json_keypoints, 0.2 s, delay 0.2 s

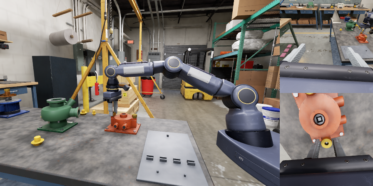R 611 -472 914, -1 1 -100, 63 78 0, 34. L 274 298 1201, 84 -48 -24, -51 -86 -7, 110. Base. Camera 682 234 1145, -30 -94 -17, -95 30 2
{"right": {"points": [612.1, -472.9, 1034.1, 594.3, -493.4, 914.1, 628.2, -451.1, 914.1]}, "left": {"points": [172.9, 355.7, 1230.0, 240.8, 242.2, 1196.1, 307.2, 353.6, 1205.8]}, "base": [0.0, 0.0, 0.000]}

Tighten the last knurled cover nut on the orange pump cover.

{"right": {"points": [612.7, -472.2, 1033.9, 600.8, -486.5, 914.0, 622.5, -456.9, 913.9]}, "left": {"points": [172.8, 355.8, 1229.9, 240.7, 242.3, 1196.1, 307.1, 353.6, 1205.8]}}
